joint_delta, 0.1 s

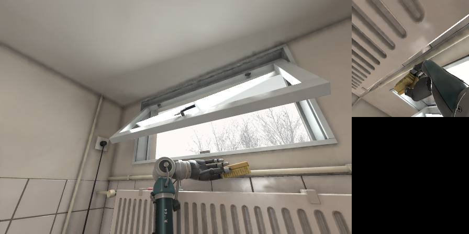R joints 104 41 -9 64 -92 -87 -81, 216 -601 1793, -98 -18 12, 17 -98 -8, 25, tips 15 29 124, 21 68 125, 4 68 125, -13 63 122, -28 65 109. Torso joints 914. Camera 92 -65 1746, 48 -76 44, -85 -53 0

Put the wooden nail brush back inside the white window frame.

R502536506553531573427485t501513496i500491498m500494498r500500500l500500500
